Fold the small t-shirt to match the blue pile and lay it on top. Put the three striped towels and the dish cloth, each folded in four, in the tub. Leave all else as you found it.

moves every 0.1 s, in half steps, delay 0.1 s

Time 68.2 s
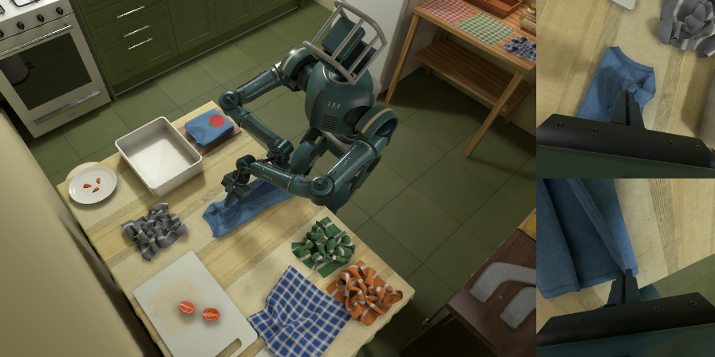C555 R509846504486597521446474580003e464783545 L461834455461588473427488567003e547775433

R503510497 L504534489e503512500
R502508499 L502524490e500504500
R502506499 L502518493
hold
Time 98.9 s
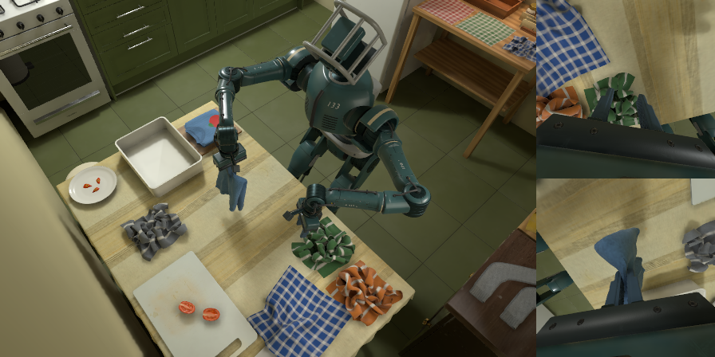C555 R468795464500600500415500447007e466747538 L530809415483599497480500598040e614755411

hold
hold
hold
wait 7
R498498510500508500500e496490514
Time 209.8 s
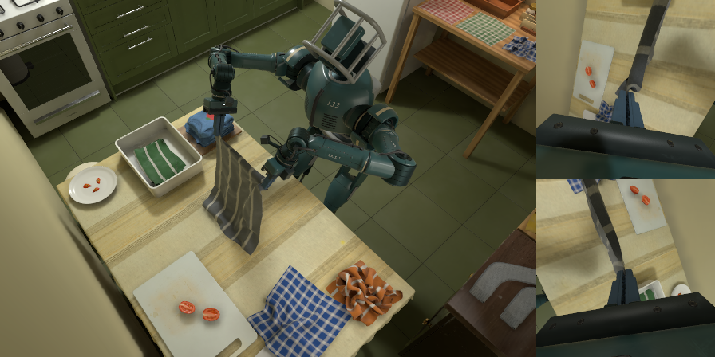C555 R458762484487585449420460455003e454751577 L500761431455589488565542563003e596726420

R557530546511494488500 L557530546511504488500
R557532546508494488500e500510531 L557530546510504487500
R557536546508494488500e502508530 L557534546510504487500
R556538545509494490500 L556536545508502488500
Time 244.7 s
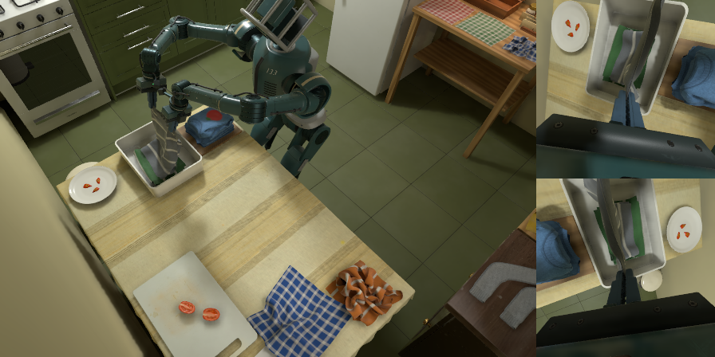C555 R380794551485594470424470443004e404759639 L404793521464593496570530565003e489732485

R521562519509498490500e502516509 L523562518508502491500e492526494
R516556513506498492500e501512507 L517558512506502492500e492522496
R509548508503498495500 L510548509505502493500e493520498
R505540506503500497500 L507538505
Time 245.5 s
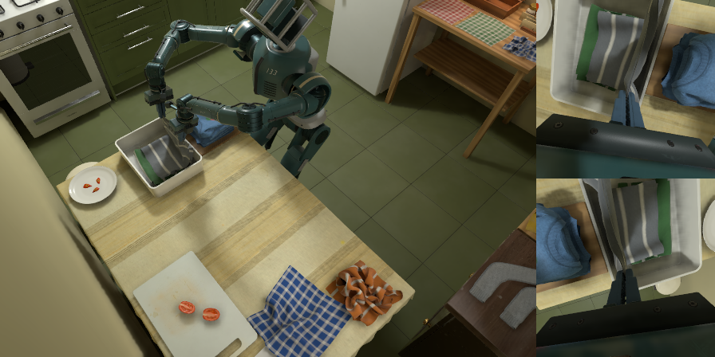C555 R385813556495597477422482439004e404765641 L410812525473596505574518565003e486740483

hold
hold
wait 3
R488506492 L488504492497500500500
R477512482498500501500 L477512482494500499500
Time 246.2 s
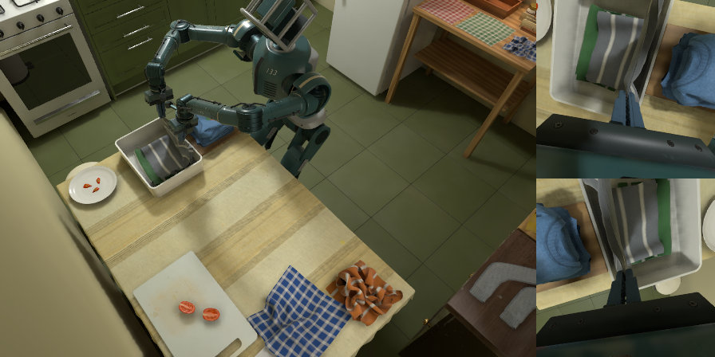C555 R385813556495597477422482440004e404765641 L410812525473596505574518565003e486741483

R467522476498500504500 L468522477493498501500
R464528473497500505500 L465528474493498501500
R464534473 L464532473496500501500
R464536473497502503500 L464536473
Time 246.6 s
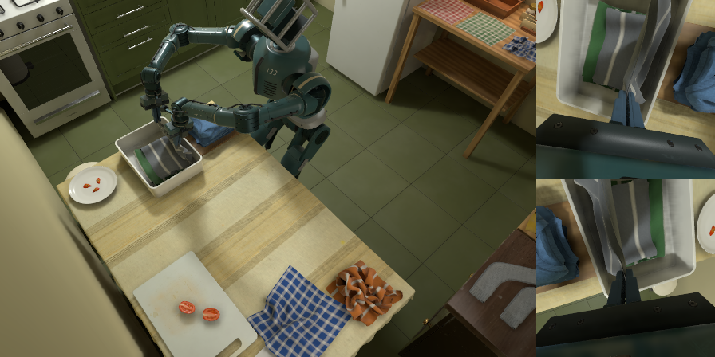C555 R380817552494597476423480440004e404767636 L405815522473596501573520565003e483744486

R467538473 L467540473500500503500e483528514
R470540473 L471540475e485530513
R471544475 L472542476498500501500e486534514
R474544475 L474544478
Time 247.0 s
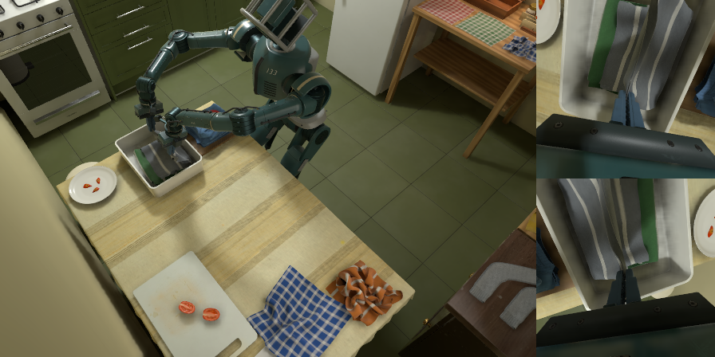C555 R373825546492596475422478441004e403771629 L398823516472596499573522564003e479751489

R476548478 L475546479
R478546479 L479546481
R483542486 L483542486500500500500
R485536489 L485536489502500499500
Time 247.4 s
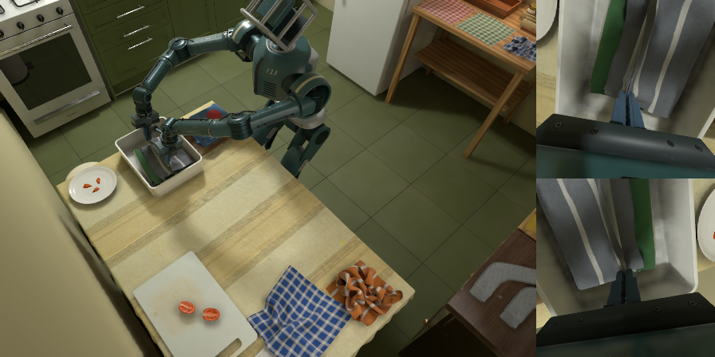C555 R367834541492596475423478441004e404775622 L392833511472596499573522565003e476760492

R490528491502500499500 L488528492
R494520492 L492520494
R497510497 L497510497
L500504500
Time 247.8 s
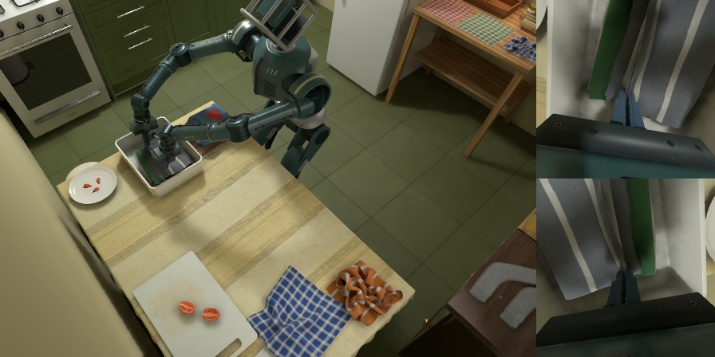C555 R364841539493597475422479440004e405778617 L389840509473596500573521565003e475766495

R500500500 L500500500
hold
R500500500500500500530 L500500500500500500531
L499500498
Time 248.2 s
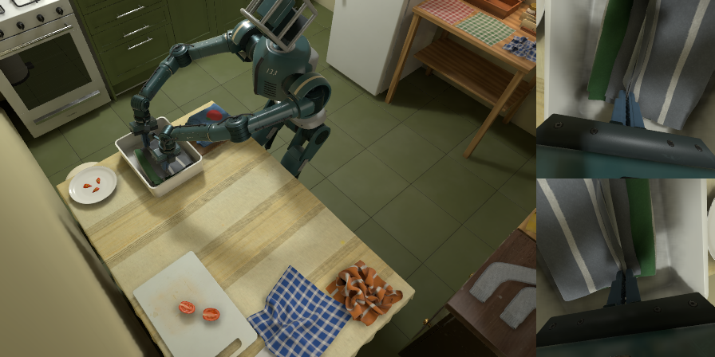C555 R364842539492597475422479441004e405779617 L389841509473596500573521565003e475767495

R499500498
R495500497 L496500498
R493500495 L495500497
R493500495e499492490 L493500495
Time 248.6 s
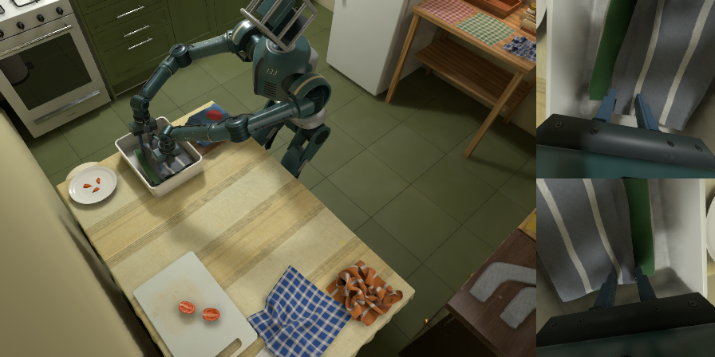C555 R363842538492597475422479440034e405779616 L388841508473596500573521565034e475767496

R495498494 L492498494
R493496495 L493496495
R493490495 L493492495
R493480495 L495482497
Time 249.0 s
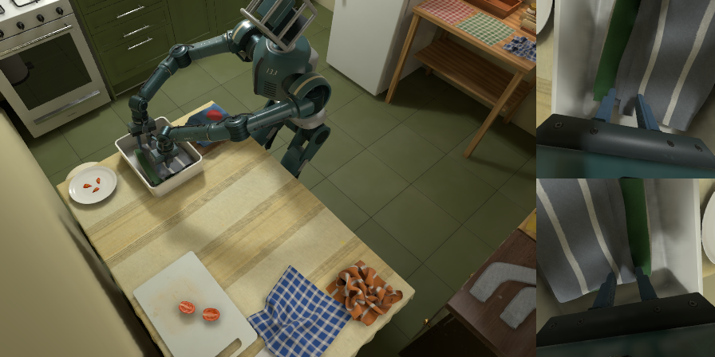C555 R362842537492597476422479441034e405778614 L387840507473596500573521565034e474768497

R496470495 L497470497
R499460498 L499458498
R498446501 L499446498
R498434501e498486507 L500434500e503456495
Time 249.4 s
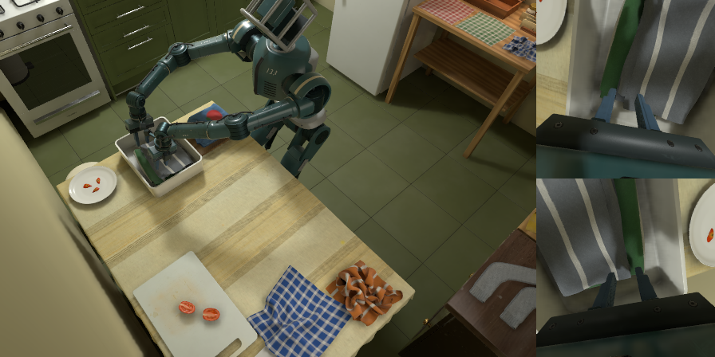C555 R362836536492597475422479441034e405775614 L386834506472596500573521565034e474765497

R500424500e495462504 L499424498e505450496
R500418500 L499418498
R498418501 L500420500
R501438502 L500434500
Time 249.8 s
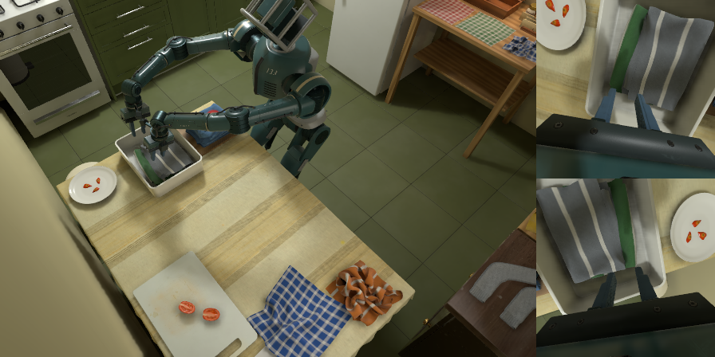C555 R361820537492597475422479441034e404768615 L386819506472596500573521565034e475756496

R498452501 L500452500
R500476500 L500476500
hold
hold
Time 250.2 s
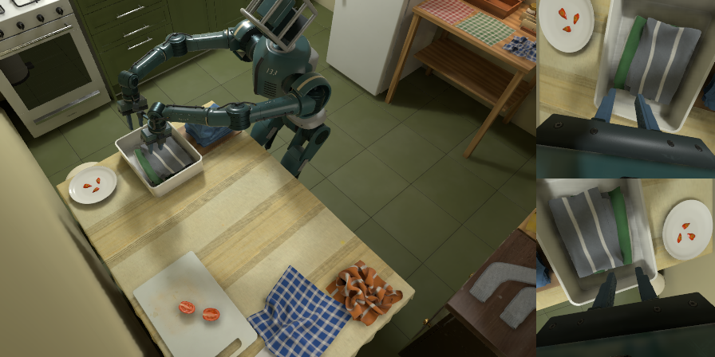C555 R361809537492597475422479441034e403763615 L386808506472596500573521565034e476751495

R500502500500498500500
hold
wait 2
B500501500
B500503501
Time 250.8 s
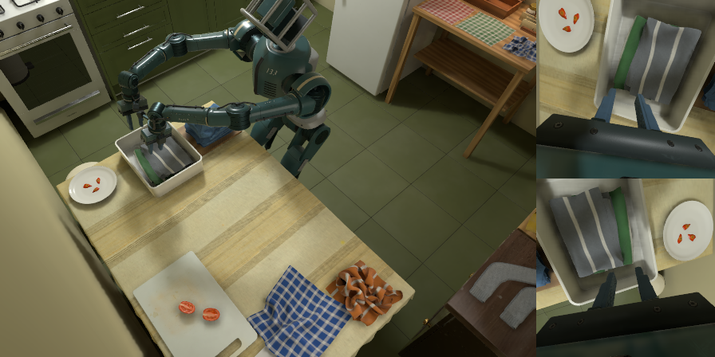C555 R362810537493597475423479440034e403763615 L386808506473596500573521565034e476751495

B499506502
B499508503
B499511503
B499513504
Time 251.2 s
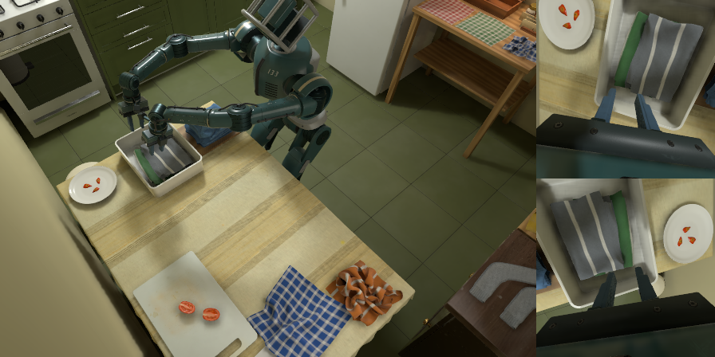C555 R363810535493597475423479440034e405763613 L388808505473596499573521565034e477751494

B498515505
B498517506
B498520506
B498522506
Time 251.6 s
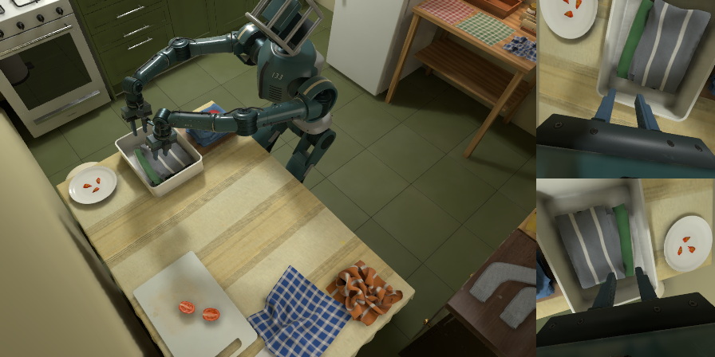C555 R368810527493597475424479439034e408763606 L393808498473596499572521566034e483751488

B497524507
B497525508
B497527509
B497529509
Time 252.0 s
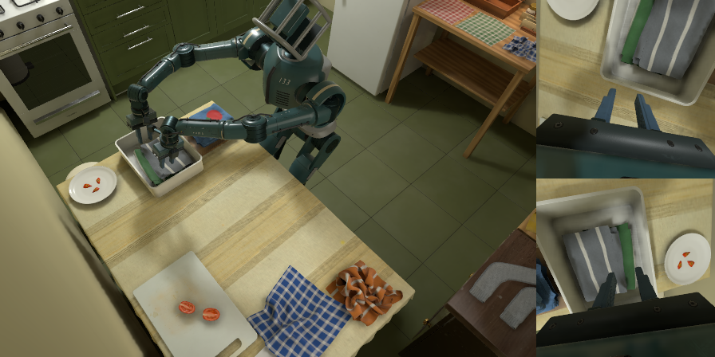C555 R374810518494597475425479437034e415763596 L400808489473596499571521567034e491751480

B497531510
L500500500 B497532510
B496534511
B496535511
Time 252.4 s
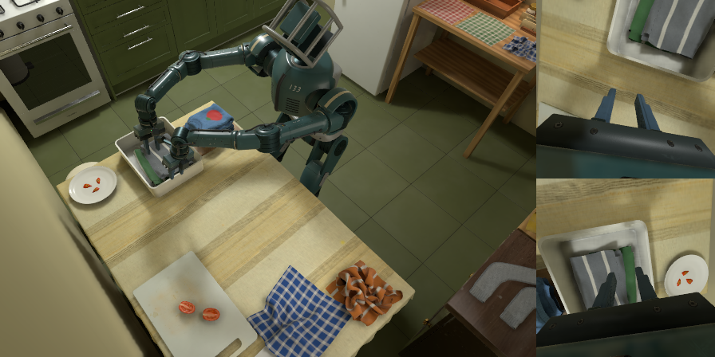C555 R386810502494597475427479435034e423763583 L413808474473596498569521569034e503751469

B496537511
B496537511
B496538512
B495539513
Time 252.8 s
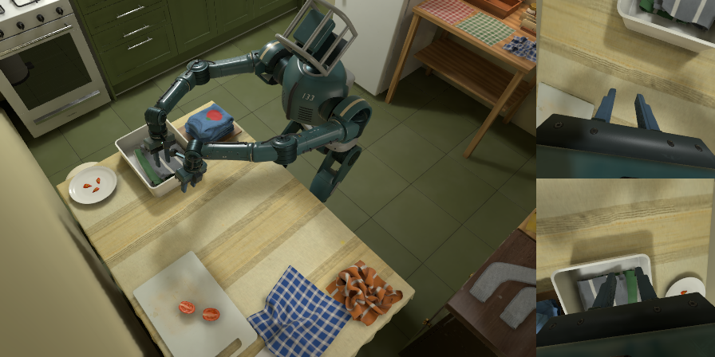C555 R399810486495597475429479432034e433763568 L427808458473596497566521572034e517751456

B495540513
B495540512
B496540512
B496541513
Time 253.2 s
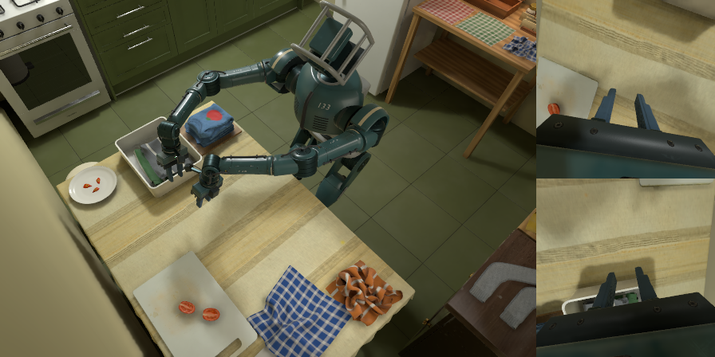C555 R412810470496597475432479430034e445763552 L441808444473596496564521574034e533751443

B496542514
B495541513
B495541513
B495540512
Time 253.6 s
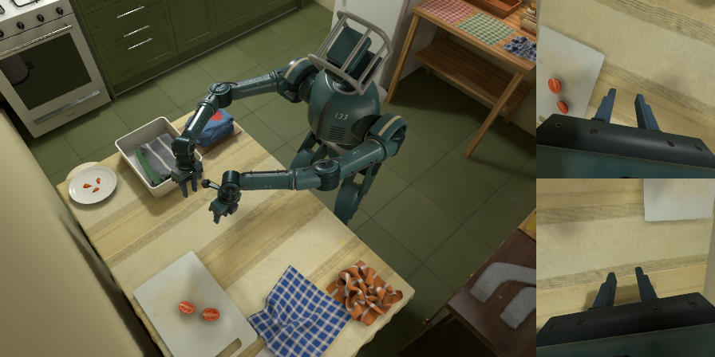C555 R430810451497597475435479427034e457763535 L460808425473596495561521577034e550751430

B496541513
B496540512
B496539512
B495537512
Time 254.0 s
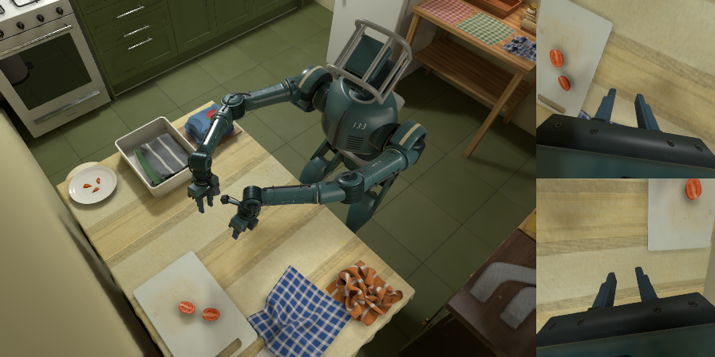C555 R446810434498597474438479425034e471763519 L477808410473596494558521579034e567751418

B496537512
B496535511
B496535511
B496533511
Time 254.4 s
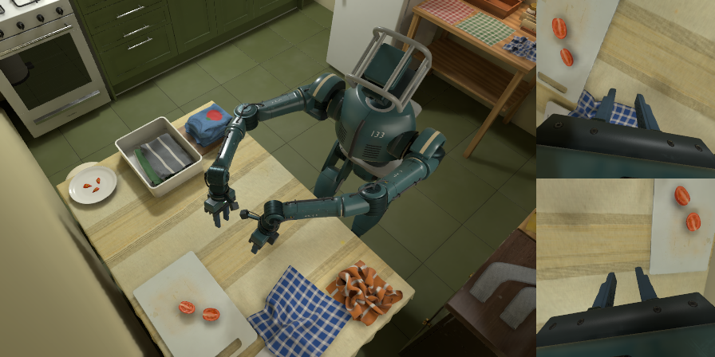C555 R462810419499597474440479423034e483763506 L493808396473596493555521581034e583751408

B497532510
B497530509
B497529509
B497527508
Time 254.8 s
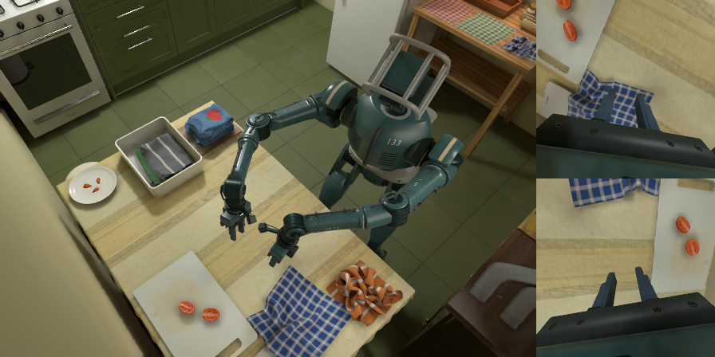C555 R475810408500597474442479421034e495763494 L507808386474596492553521582034e597751399

B497525508
B497522507
B498520507
B498518506
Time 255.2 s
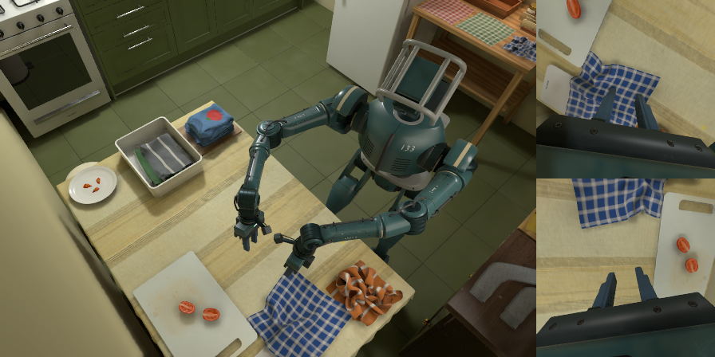C555 R487810398500597474444479420034e504763485 L520808376474596491551521584034e609751393

B499517505
B499515504
B499512504
B499509503
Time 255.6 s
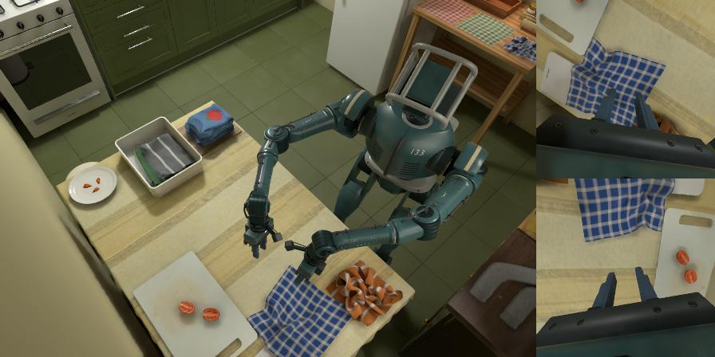C555 R495810392501597474446479419034e510763479 L528808371474596491549521584034e616751388

B499507502
B499505501
hold
hold
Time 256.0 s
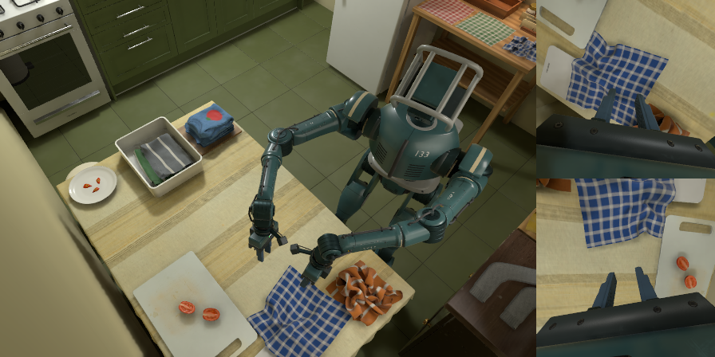C555 R498810389501597474446479418034e513763477 L531808368474596491549521585034e620751387

hold
hold
hold
R522504498500502497506 L514500488502504499508
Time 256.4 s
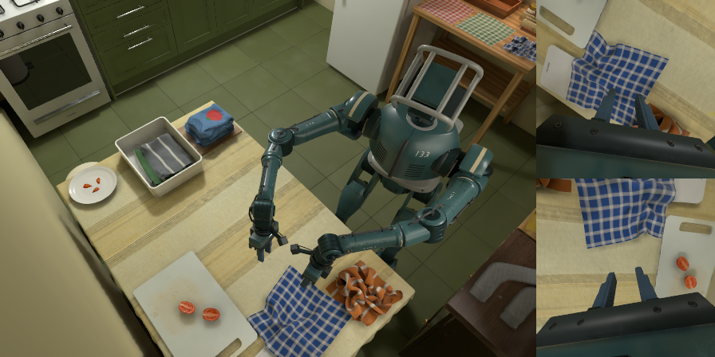C555 R498810389501597474446479418034e513763477 L532808368474596491549521585034e620751387

R546510496503506495500 L529502476505508496500
R568516491504510492500 L544502466506510495500
R581518488505510491500 L552504462507512496500
R583522488505510491500 L556504461509514495500
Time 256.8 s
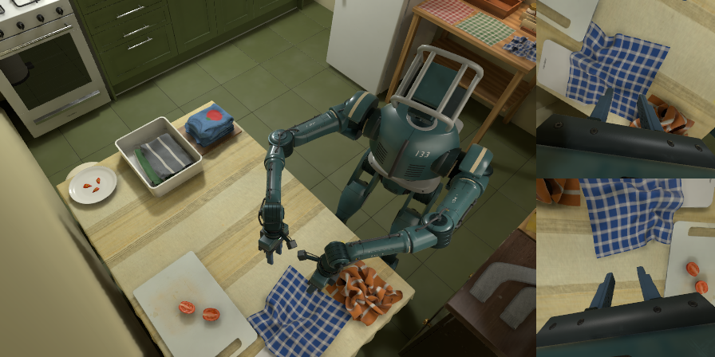C555 R509812388504597476441483421040e513765476 L538809363476597495554518582042e624751383

R585528486505512488500 L556504461508514494500
R582532486505512488500e513514479 L556504464508514494500e533498477
R581532485504512489500e515510474 L557506465508514494500
R581534485504512489500 L557504468508514494500
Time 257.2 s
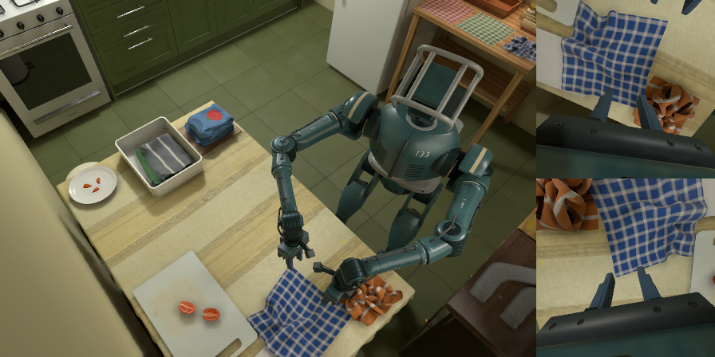C555 R527818385510597479434491426040e516768472 L550810355480598503563511577042e632752377

R580538483504512489500 L557506471508514494500
R576542481502510490500 L554508474508512494500
R573546481502510490500 L553508476506510492500
R573550481502510490500 L553510479506510492500
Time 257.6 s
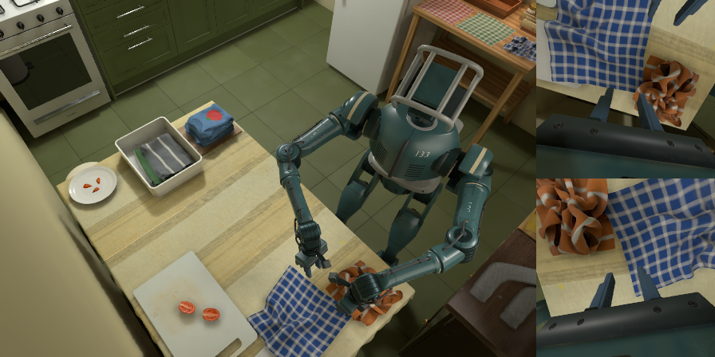C555 R544827381515597480427497431040e520772466 L562811348485598509571504571042e639753373

R567550481501508492500 L550510482506510492500
R558548483501508492500 L544510484506510495500
R547542484499508493500 L537508488505508496500
R535532489501506494500 L528506493505506496500
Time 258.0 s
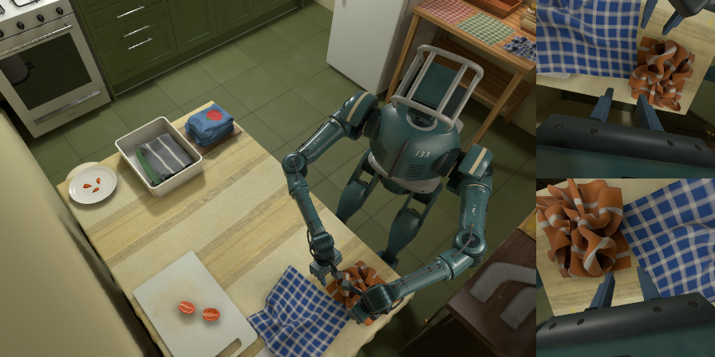C555 R557837377520596480423503436040e526779461 L572813344490598514576498565042e644755370

R525522492 L519504495503504497500
R512512495499502498500 L512502498
hold
R498500501500500500500 L500500500
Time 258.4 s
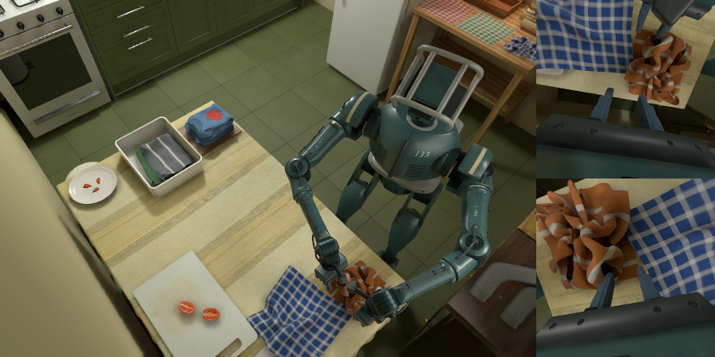C555 R561841375522595479421504438040e529782459 L576814343492598516577496563042e647756369

hold
hold
R499508498
R499518498
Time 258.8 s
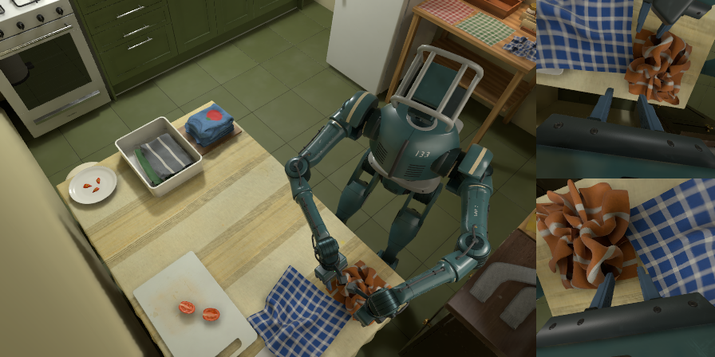C555 R561841375522595479422505438040e529782459 L576814343492598516577496564042e647756369

R497530500e504508499
R496534498e504508502
R496530498
R499528498
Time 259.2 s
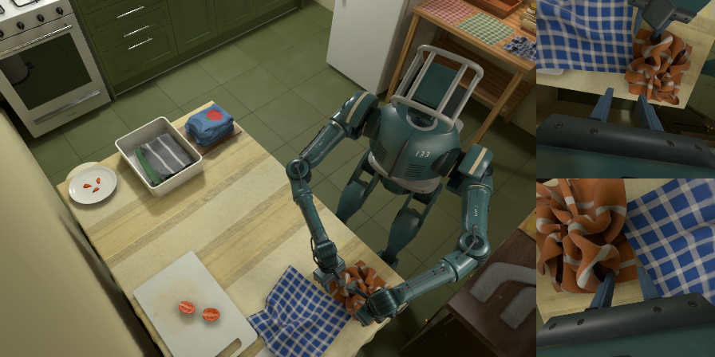C555 R561846375522595479422505438040e530784459 L576814343492598516577496564042e647756369

R499520498
R497518500
hold
hold
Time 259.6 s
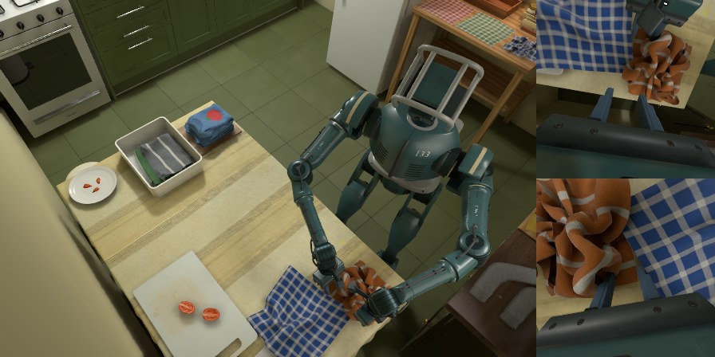C555 R560851375522595480422505438040e531786458 L576814344492598516577496564042e647756369

hold
R499502498
hold
R499502498500500500494
R500504500
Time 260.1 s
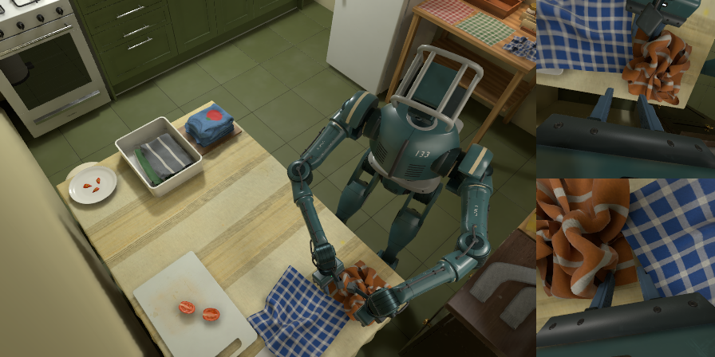C555 R560851375522595480422505438040e531786458 L576814344492598516577496564042e647756369

R504504502500500500494
R507506505500500500494
R507506505500500500494
R507506505500500500494
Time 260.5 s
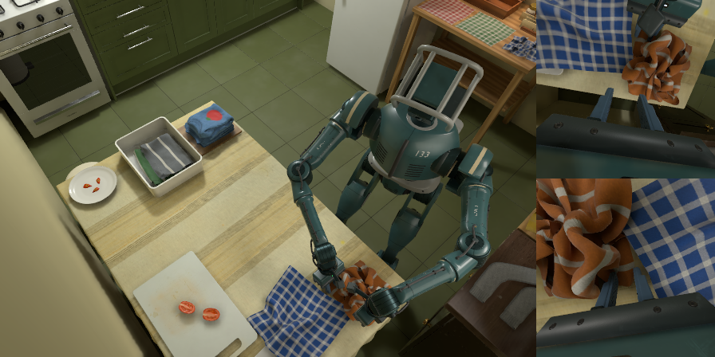C555 R561851375522595479421505438028e531786458 L576814344492598516577496564042e647756369

R505506503500500500494
R504506502500500500494
R501506502500500500494
R500506500500500500494
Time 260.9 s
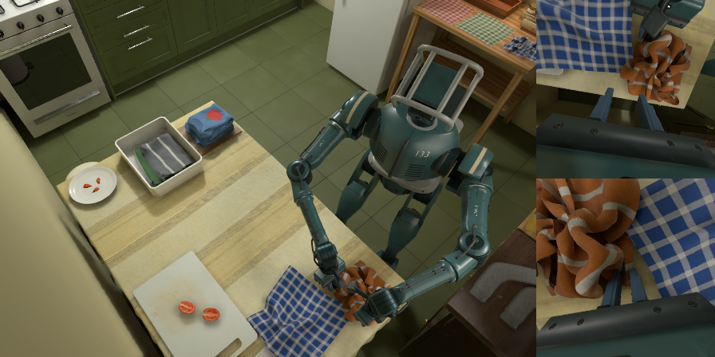C555 R562851376522595480422505438014e531787459 L576814344492598516577496564042e647756369

R499506498500500500495
R499506498498500501497
R497506500498500501497
hold
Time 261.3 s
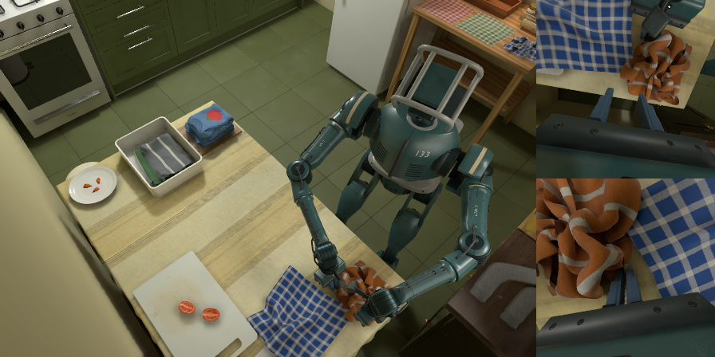C555 R562851376523595479422505438006e531787459 L576814344492598516577496564042e647756369

R498508501501500502497
R497502503
R495490509
R491476520500502500504
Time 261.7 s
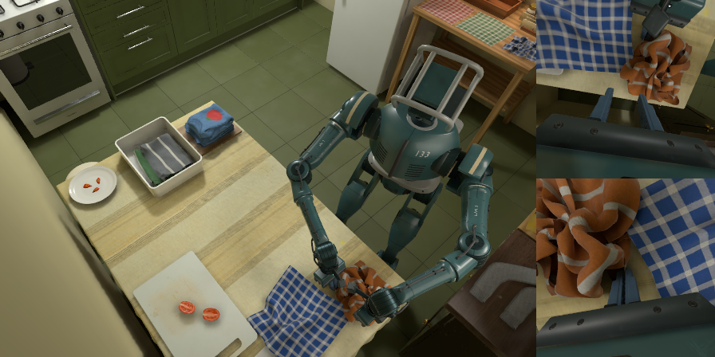C555 R562851376522595480422505438002e531787459 L576814343492598516577496564042e647756369

R484468537 L499502506
R475474552 L499504511e502494499
R472484560 L500510518e506490498
R472490560 L498510523e505496496
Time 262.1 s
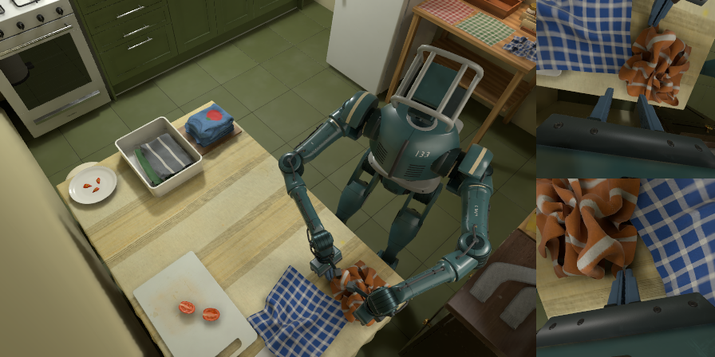C555 R558846385522595479421504439003e523785466 L575815345492598516577496563042e647755369

R472494563500502500500 L498510525
R472496563e465490558 L496510527500502500500
R472498560502502499500 L493510526
R470498561502502499500 L495510528499504498500
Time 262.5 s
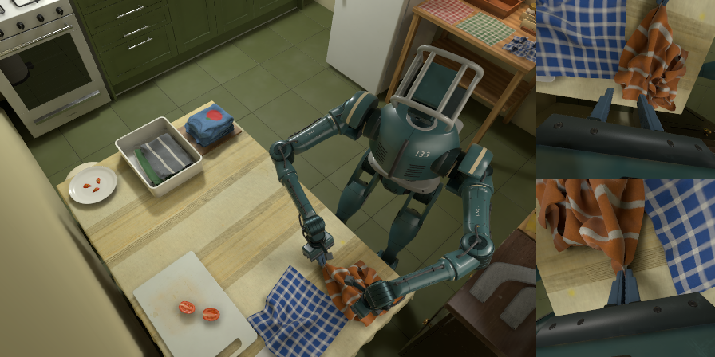C555 R552844398521595478421504439003e515783479 L575817351492598516578496563042e649755368

R472498563500504500500 L492510530500504500500
R470498561 L490508532500504500500
R469500560 L491510533500504500500
R466500559502502499500 L491510533500504500500
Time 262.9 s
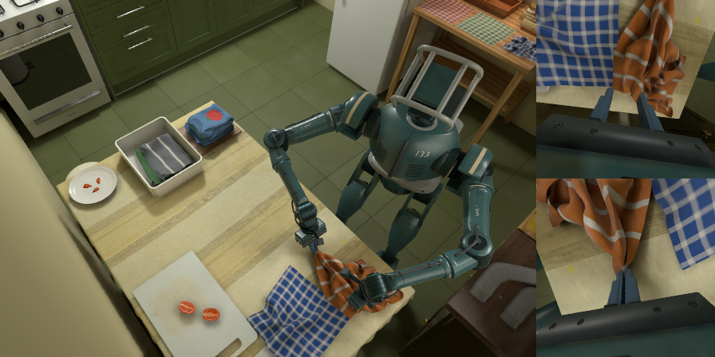C555 R546844410521595478419504441003e510782492 L573819356493598516579496561042e649755368

R468500558 L490510532
R465500558 L487510531500504500500
R462502558 L487512534
R461500556e495480559 L487514534
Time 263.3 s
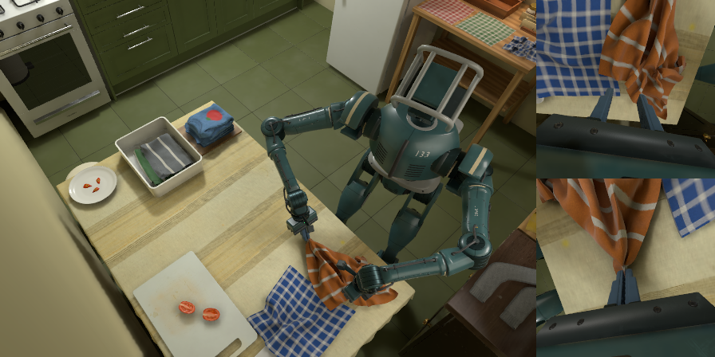C555 R538844424521595478419505442003e507780506 L571821364493599516581496559042e648756369

R459500555 L487514534500502500500
R460500552 L487512531500504500500
R465502545 L487512529
R471500537 L489510525e488498505
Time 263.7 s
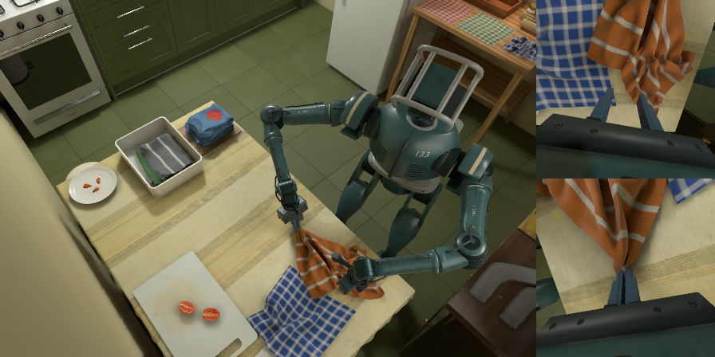C555 R530844435521595478419505442003e507777519 L568824371494599516582496557042e646757369

R476500528 L493508516
R483500520 L495504512500502500500
hold
hold
